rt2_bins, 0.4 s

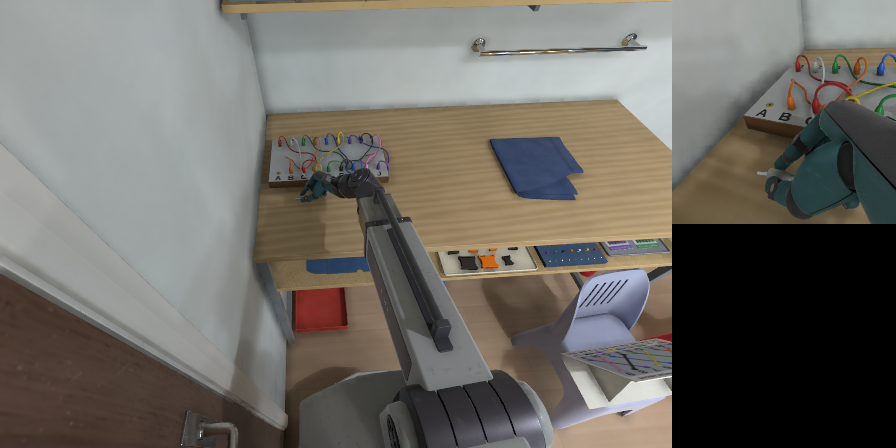R 683 209 879, -10 71 -69, 99 11 -2, 0, tips 16 38 122, 17 61 122, 6 33 77, -8 29 70, -17 31 62. Base. Head -5 53. Camera 28 165 1606, 60 -5 -80, -8 -100 0

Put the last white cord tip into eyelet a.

0 142 143 194 130 118 100 255 129 129 128 128 128 128 128 128 129 128 128 128 128 128 129 128 128 128 128 128
